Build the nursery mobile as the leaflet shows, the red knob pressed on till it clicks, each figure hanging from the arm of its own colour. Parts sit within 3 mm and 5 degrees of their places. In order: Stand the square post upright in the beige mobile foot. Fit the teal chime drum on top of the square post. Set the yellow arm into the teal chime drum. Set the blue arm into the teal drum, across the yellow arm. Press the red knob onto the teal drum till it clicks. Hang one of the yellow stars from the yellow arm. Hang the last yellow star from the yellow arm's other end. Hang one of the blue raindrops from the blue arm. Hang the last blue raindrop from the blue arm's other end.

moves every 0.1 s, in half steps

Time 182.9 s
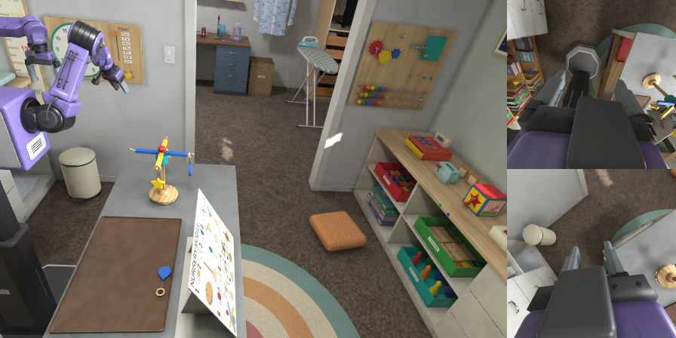C534 R355659629518586548593501464046e370577527 L292641582501600500600499504094e218590547

B500500480
R516504497 L516502497 B500500472
R517502495 L515500495 B499500464
B500500456
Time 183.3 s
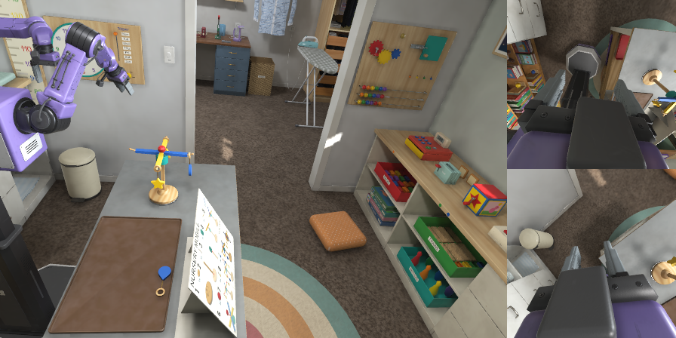C534 R364659623521586547591501458046e375578523 L299641581501600500600499497094e227591552

B500500451
B501500445
B500500440
B500500433
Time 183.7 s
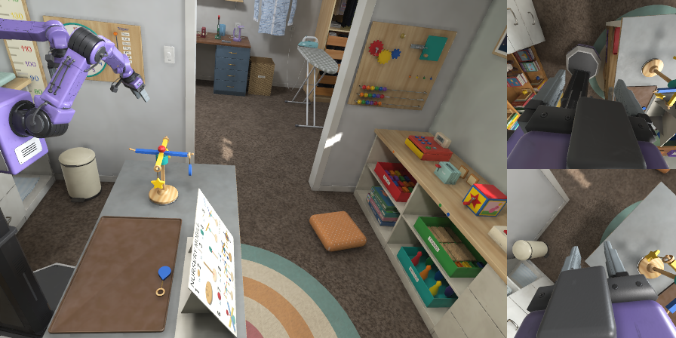C534 R388661611527586542583501445046e383580509 L317642579500600500598500482094e242591559

R497494490 B500500429
L501496496 B500500423
R506502498 B500500419
L513502507 B500500415
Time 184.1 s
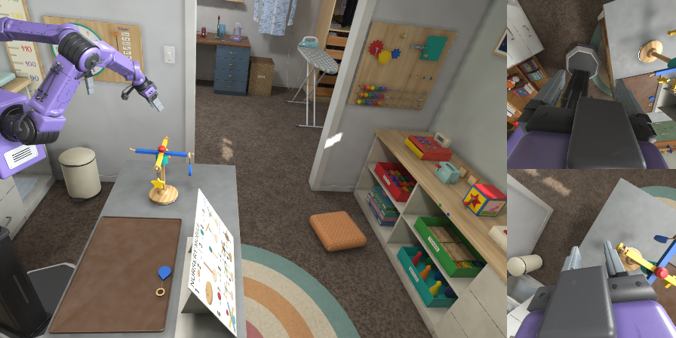C534 R412660586536586536570501429046e387579488 L336641569500600500593500462094e259591566

B500500413
B500500410
R501498496 B500500408
B500500407
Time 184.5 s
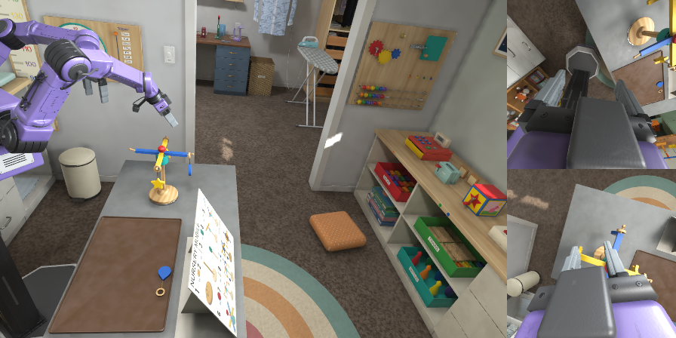C534 R435660551543586527550501414046e386579463 L357641554500600500581500441094e282591570

L506500500 B500500408
B500500408
B500500409
B500500410
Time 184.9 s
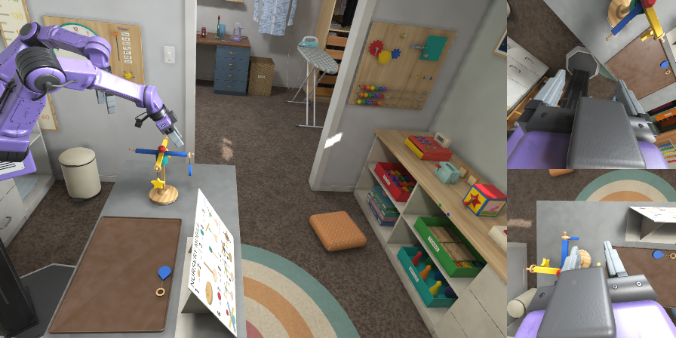C534 R449660511549586515527501404046e379579438 L375641534500600500563500422094e305591568

B500500413
B500500417
B500500421
B500500425
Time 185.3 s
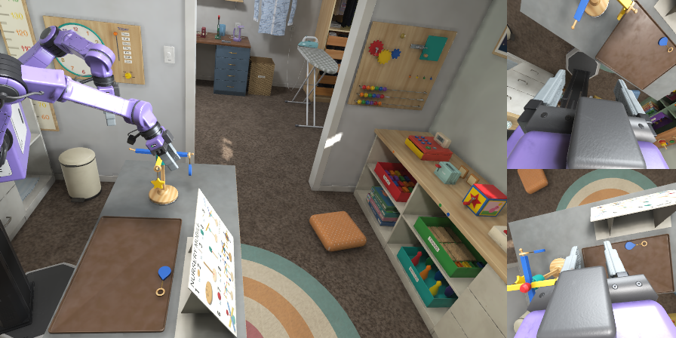C534 R452660473551586504505501400046e368579417 L385641511500600500544500410094e325591561

R503502503 B501500427
R507504523498500501500 B501500431
L512508546 B500500441
B500501449
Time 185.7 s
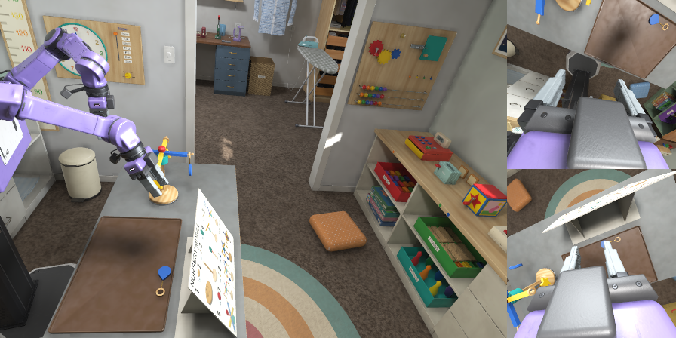C534 R448660438550586495486503401046e358580409 L390641489500600501526501403094e340592558

R502498527 B500501456
L496498495 B500501462
R502504479 B499501468
R507506483 B500501477
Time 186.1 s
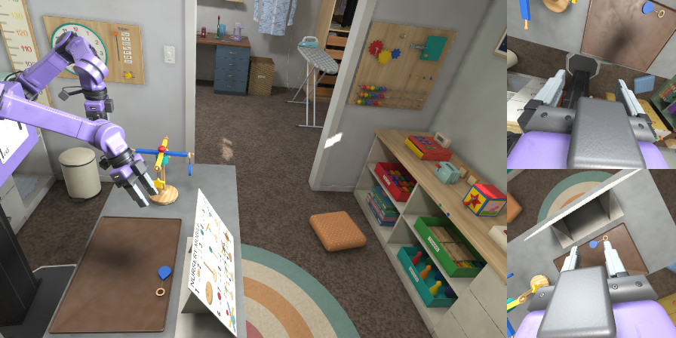C534 R442660423550586488474501403046e350580401 L389641480500600500515500401094e348592551

L509504501 B500500486
R508498519 L508502519
hold
hold
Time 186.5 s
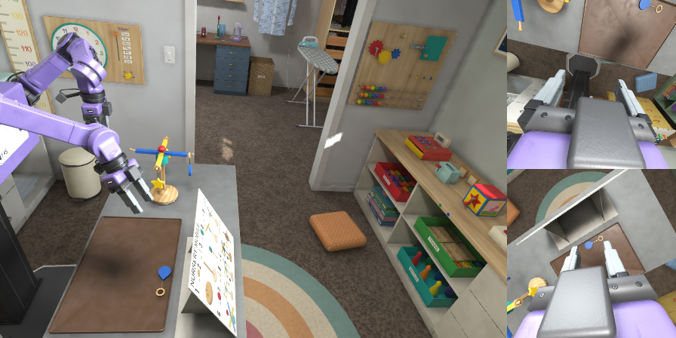C534 R441659420549586487472501404046e347580399 L390641479500600500512500401094e350592549

hold
hold
R506504500
hold
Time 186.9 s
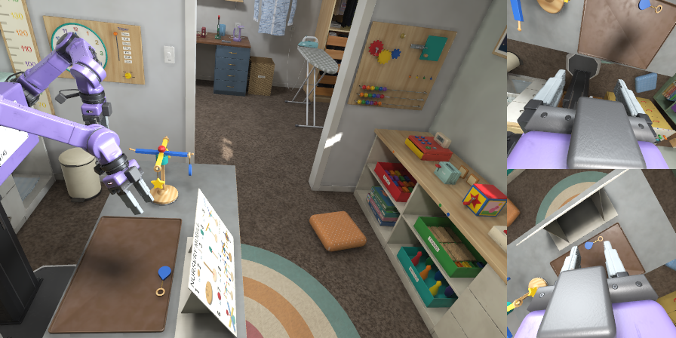C534 R442660419549586487472502404046e348580400 L390641477500600500513500401094e350592549

hold
hold
hold
R507502496502492499500
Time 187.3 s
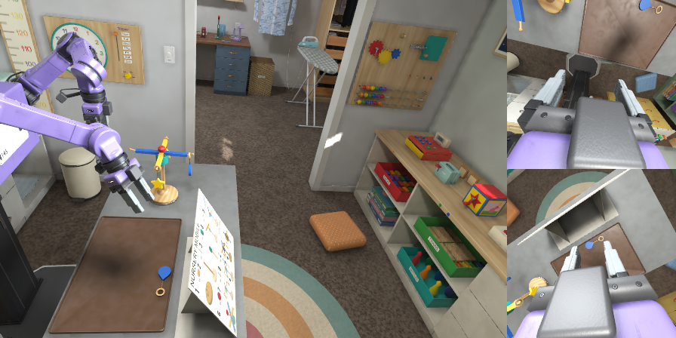C534 R442660420549586487472501404046e348580400 L390641478500600500513500401094e350592550

R509500495502480499500 L504502501
R512500492504462499500
R516506485505444496500
R521526473508426491500
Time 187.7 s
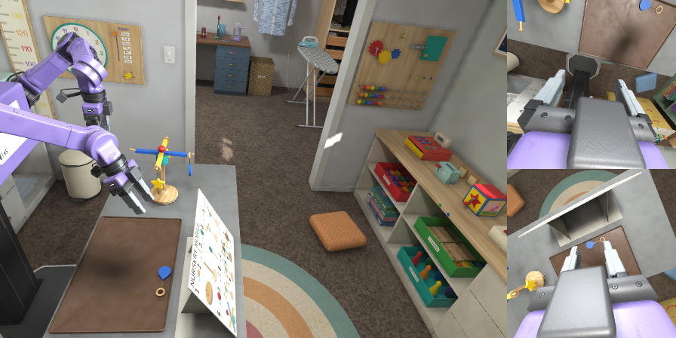C534 R443659419551586496487503401046e347583391 L390641479500600500513500401094e350592550

R525554465509416489500e471606333
R526592463510414484500e479636339
R527622465509420481500e484652360
R525648467506430479500e488648393
